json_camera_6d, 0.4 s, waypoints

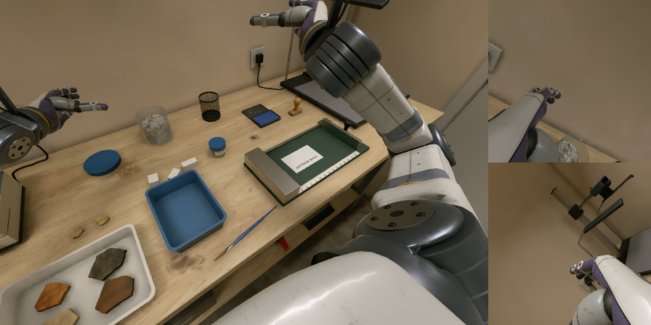R 64 -299 407, -71 -49 51, 70 -56 43, 96, tips 15 -12 123, 21 106 124, 4 106 125, -13 107 122, -28 104 102. L -386 -165 522, 58 -37 72, 81 37 -46, 96, tips 15 36 107, 21 -130 107, 4 -130 108, -13 -130 105, -30 -124 85. Camera 516, 0 -68 -73
{"right": {"position": [0.064, -0.299, 0.407], "rotation": [-0.073, -0.665, -0.744, 0.703, -0.563, 0.435], "gripper": 0.096, "thumb": [0.015, -0.012, 0.123], "index": [0.021, 0.106, 0.124], "middle": [0.004, 0.106, 0.125], "ring": [-0.013, 0.107, 0.122], "little": [-0.028, 0.104, 0.102]}, "left": {"position": [-0.386, -0.165, 0.522], "rotation": [0.095, -0.852, -0.515, 0.807, 0.368, -0.462], "gripper": 0.096, "thumb": [0.015, 0.036, 0.107], "index": [0.021, -0.130, 0.107], "middle": [0.004, -0.130, 0.108], "ring": [-0.013, -0.130, 0.105], "little": [-0.030, -0.124, 0.085]}}

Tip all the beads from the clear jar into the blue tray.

{"right": {"position": [0.065, -0.299, 0.406], "rotation": [-0.072, -0.664, -0.744, 0.702, -0.564, 0.435], "gripper": 0.096, "thumb": [0.015, -0.012, 0.123], "index": [0.021, 0.106, 0.124], "middle": [0.004, 0.106, 0.125], "ring": [-0.013, 0.107, 0.122], "little": [-0.028, 0.104, 0.102]}, "left": {"position": [-0.412, -0.167, 0.562], "rotation": [0.205, -0.841, -0.500, 0.801, 0.438, -0.408], "gripper": 0.096, "thumb": [0.015, 0.036, 0.106], "index": [0.021, -0.130, 0.107], "middle": [0.004, -0.130, 0.108], "ring": [-0.013, -0.131, 0.105], "little": [-0.031, -0.125, 0.084]}}
